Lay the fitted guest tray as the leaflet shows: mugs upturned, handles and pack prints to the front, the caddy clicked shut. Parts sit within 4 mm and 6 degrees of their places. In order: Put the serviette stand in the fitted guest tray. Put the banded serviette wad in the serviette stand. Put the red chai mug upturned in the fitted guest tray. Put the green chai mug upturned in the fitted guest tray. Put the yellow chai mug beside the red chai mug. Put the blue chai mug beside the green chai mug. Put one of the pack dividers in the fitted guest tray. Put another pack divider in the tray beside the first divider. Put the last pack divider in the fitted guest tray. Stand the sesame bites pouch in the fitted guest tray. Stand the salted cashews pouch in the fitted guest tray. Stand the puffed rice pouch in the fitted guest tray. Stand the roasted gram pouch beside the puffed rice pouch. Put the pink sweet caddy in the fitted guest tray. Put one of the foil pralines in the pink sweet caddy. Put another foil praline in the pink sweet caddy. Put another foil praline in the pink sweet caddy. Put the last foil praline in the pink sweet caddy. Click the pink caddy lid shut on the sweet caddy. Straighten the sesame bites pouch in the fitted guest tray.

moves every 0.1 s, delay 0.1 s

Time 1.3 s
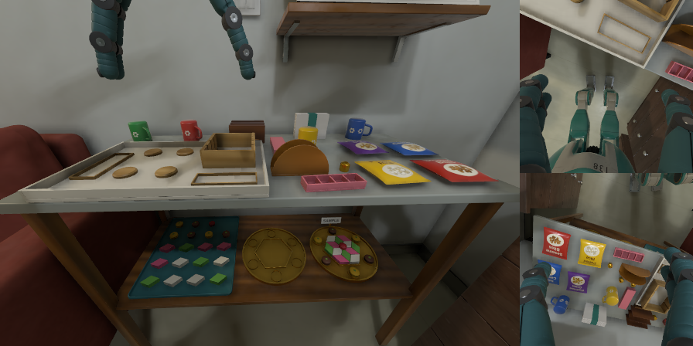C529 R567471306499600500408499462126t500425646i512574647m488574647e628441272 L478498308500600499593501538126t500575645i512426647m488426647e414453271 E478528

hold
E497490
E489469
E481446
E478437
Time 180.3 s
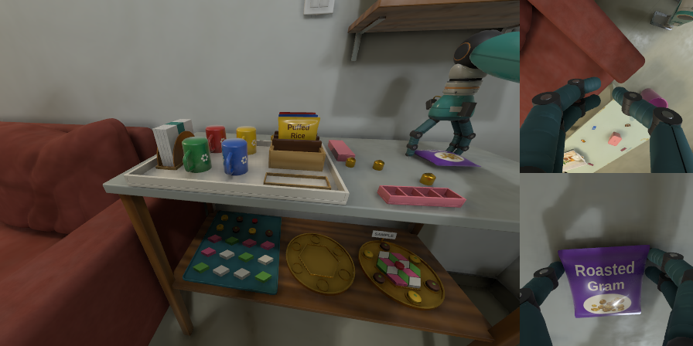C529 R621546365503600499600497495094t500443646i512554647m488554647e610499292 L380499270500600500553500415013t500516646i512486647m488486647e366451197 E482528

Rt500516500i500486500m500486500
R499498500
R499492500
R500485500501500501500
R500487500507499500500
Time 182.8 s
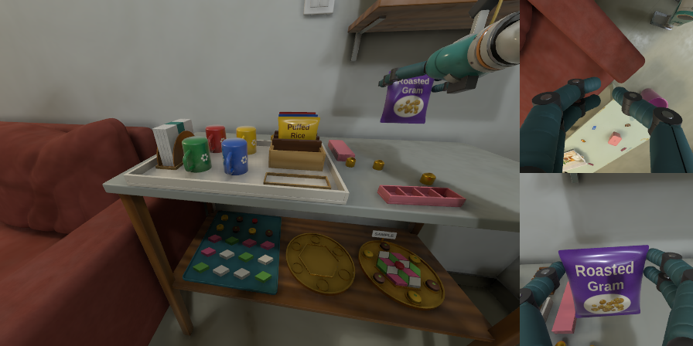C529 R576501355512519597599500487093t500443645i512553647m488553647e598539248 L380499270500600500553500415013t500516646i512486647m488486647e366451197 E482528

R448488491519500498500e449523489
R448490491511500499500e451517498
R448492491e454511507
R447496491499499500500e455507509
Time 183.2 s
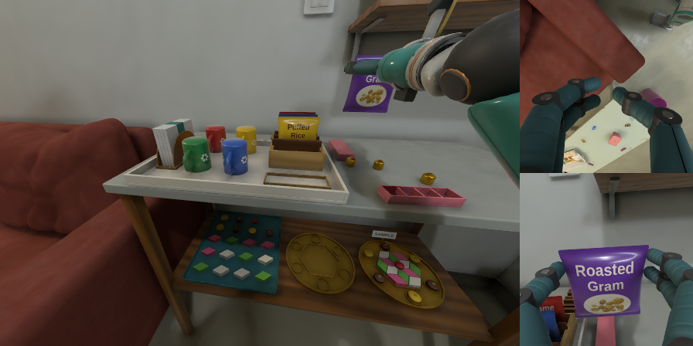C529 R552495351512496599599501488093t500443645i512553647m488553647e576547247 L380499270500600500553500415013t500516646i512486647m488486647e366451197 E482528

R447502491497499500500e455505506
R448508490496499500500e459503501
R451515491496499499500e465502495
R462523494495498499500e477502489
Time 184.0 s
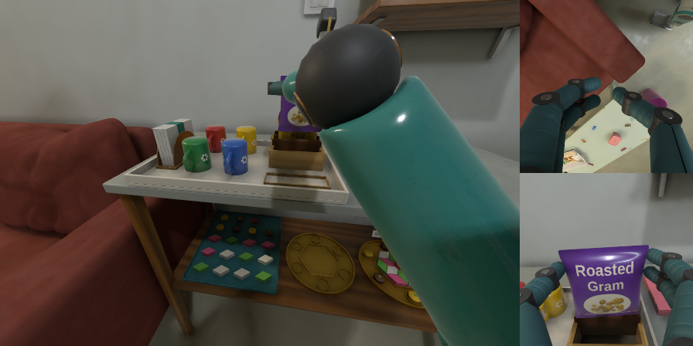C529 R519505345509505599600498491093t500443645i512553647m488553647e555549244 L380499270500600500553500415013t500516646i512486647m488486647e366451197 E482528

hold
hold
hold
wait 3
R499505499501500500500
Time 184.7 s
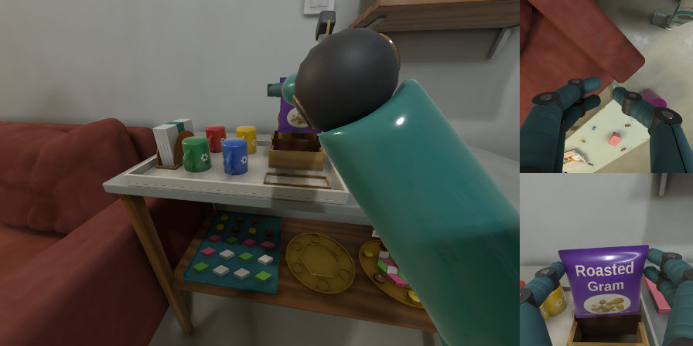C529 R519505345509505599600498491093t500443645i512553647m488553647e555549244 L380499270500600500553500415013t500516646i512486647m488486647e366451197 E482528

R499511498502500500500
R499513497
R499512498
R499512499
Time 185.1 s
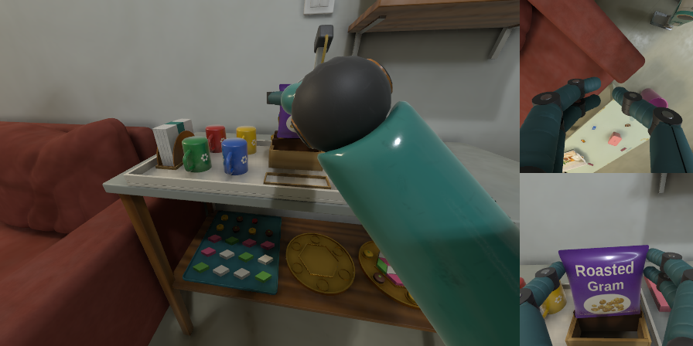C529 R519510344509504599600499491093t500443645i512553647m488553647e557550240 L380499270500600500553500415013t500516646i512486647m488486647e366451197 E482528

R500514500
R500517500e508500494
R500519500
R501520500
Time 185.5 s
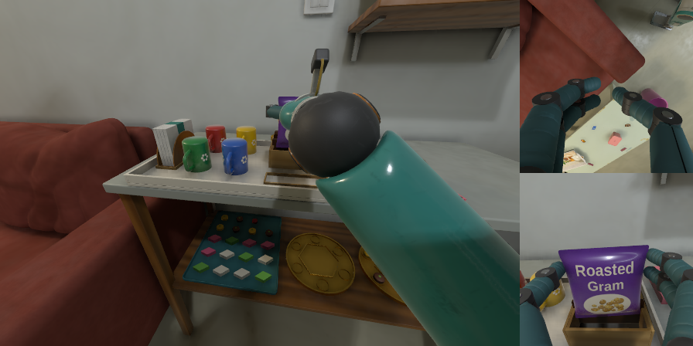C529 R519516344509504599600499491093t500443645i512553647m488553647e559550237 L380499270500600500553500415013t500516646i512486647m488486647e366451197 E482528

R500520500
R500518500
R500514500
R500509500
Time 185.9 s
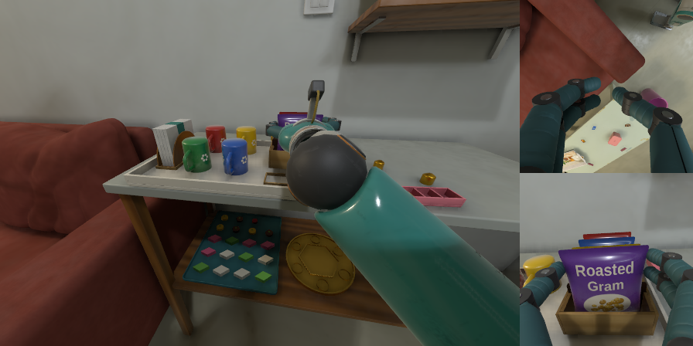C529 R519525344509504599600499491093t500443645i512553647m488553647e561550233 L380499270500600500553500415013t500516646i512486647m488486647e366451197 E482528

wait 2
Rt500512501i500491500m500491500
Rt500504500i500497500m500497500
Rt500499500i500501500m500501500
Rt500498500i500502500m500502500
Rt500497500i500503500m500503500
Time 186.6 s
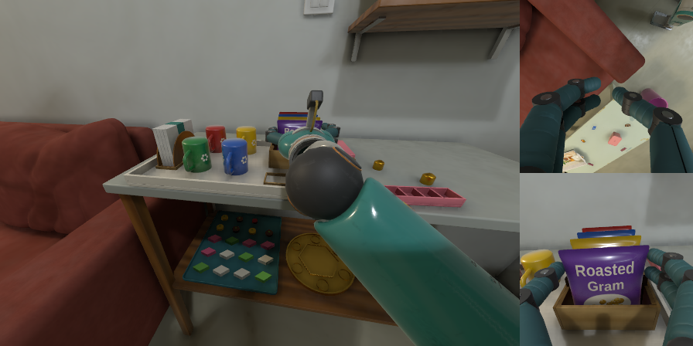C529 R519526344509504599600499491097t500441645i512555646m488555646e561550233 L380499270500600500553500415013t500516646i512486647m488486647e366451197 E482528

Rt500497500i500504500m500504500
Rt500495500i500506500m500506500
Rt500498500i500504500m500504500
hold
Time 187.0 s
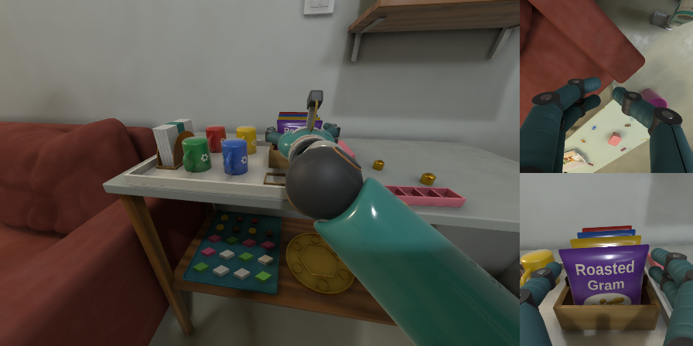C529 R519526344509504599600499491106t500437645i512560646m488560646e561550233 L380499270500600500553500415013t500516646i512486647m488486647e366451197 E482528

hold
R500498499
R500488495
R499478490e498500500
R498474487e497500501
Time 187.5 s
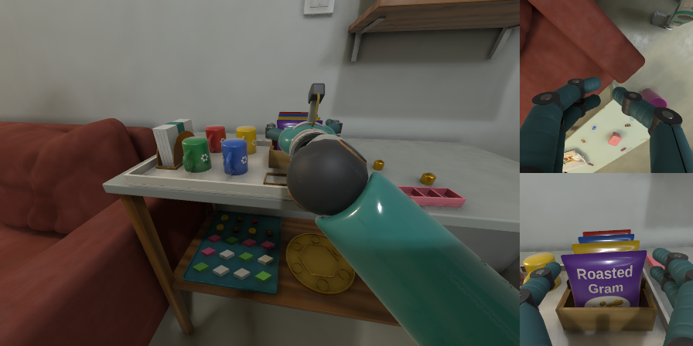C529 R519521342509504599600499491106t500437645i512560646m488560646e560550233 L380499270500600500553500415013t500516646i512486647m488486647e366451197 E482528

R499477488e495501501
R500486494e496501500
hold
hold
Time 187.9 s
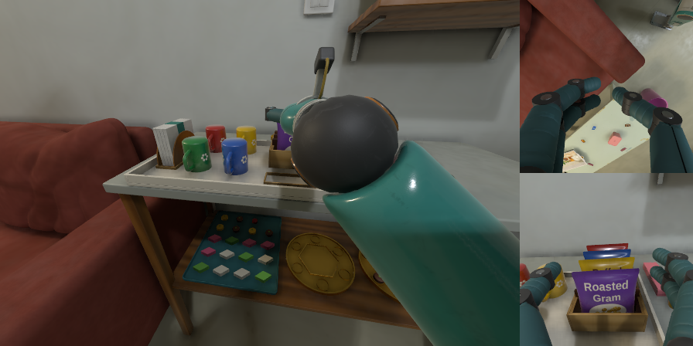C529 R518514339509504600600499491106t500437645i512560646m488560646e559550233 L380499270500600500553500415013t500516646i512486647m488486647e366451197 E482528

R500501500
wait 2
R499500500
hold
R499500500
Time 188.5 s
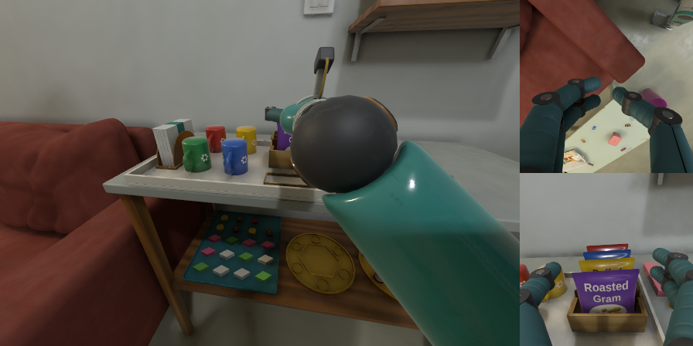C529 R518515339509504599600499491106t500437645i512560646m488560646e558550233 L380499270500600500553500415013t500516646i512486647m488486647e366451197 E482528

hold
hold
hold
R502494504497492496500t500512500i500491500m500491500
R504489507494484491500t500515500i500488500m500488500e535498524
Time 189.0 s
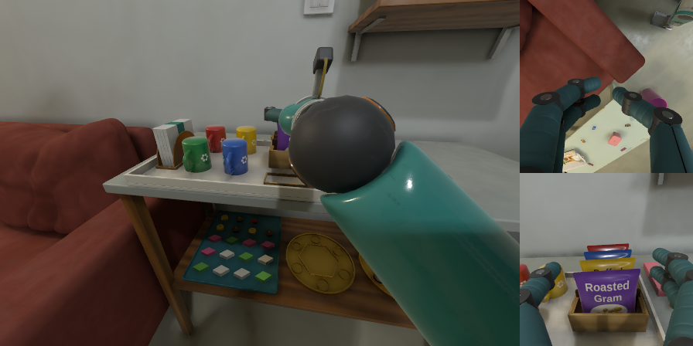C529 R518514340505506600600496495102t500440645i512559646m488559646e561550235 L380499270500600500553500415013t500516646i512486647m488486647e366451197 E482528

R506490508493479487500i500488500m500488500e551494534
R506495508493478485500t500506500i500488500m500488500e559487537
R507500506493478484500i500488500m500488500e564479536
R509504504492478484500t500503500i500488500m500488500e565470533
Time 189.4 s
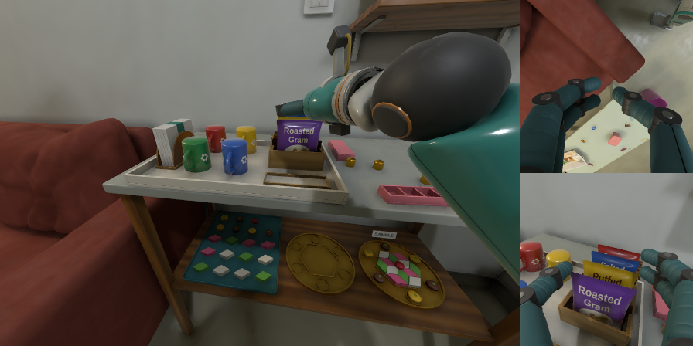C529 R521512343476518596593476528075t500452645i512543646m488543646e585544250 L380499270500600500553500415013t500516646i512486647m488486647e366451197 E482528

R511508502491480483500t500506500i500495500m500495500e563463529
R513509500492481481500t500509500i500495500m500495500
R516510497491482480500t500509500
R518511494490484479500t500503500i500494500m500494500
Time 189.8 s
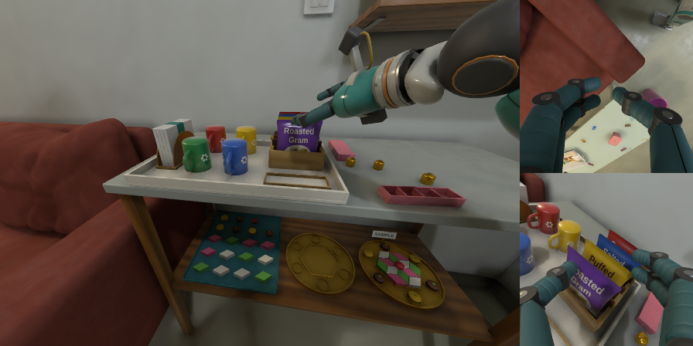C529 R527516343459538583571457556059t500460645i512536646m488536646e611526261 L380499270500600500553500415013t500516646i512486647m488486647e366451197 E482528

R521510491489486479500t500518497i500483497m500483497
R524510489488487478500t500505500i500497500m500497500
R527510486487488478500t500500501i500504501m500504501
R530511484486488479500
